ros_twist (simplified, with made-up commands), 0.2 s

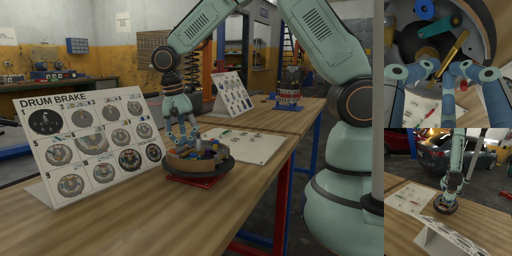R 420 113 107, -15 -11 -98, 99 -2 -15, 10, tips 0 -20 146, 9 5 144, -6 5 145. Base. Camera -9 787 355, 49 -83 -25, -86 -51 -1

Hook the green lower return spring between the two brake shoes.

twist: {linear: {x: 0.014, y: -0.064, z: 0.133}, angular: {x: 0.00, y: 0.00, z: 0.00}}
gripper: {position: 0.023}
thumb: {thumb_x: 0.000, thumb_y: -0.004, thumb_z: -0.004}
index: {index_x: 0.041, index_y: 0.019, index_z: 0.007}
middle: {middle_x: -0.059, middle_y: 0.028, middle_z: 0.007}
cmd_vel: {linear: {x: 0.000, y: 0.000}, angular: {z: 0.00}}
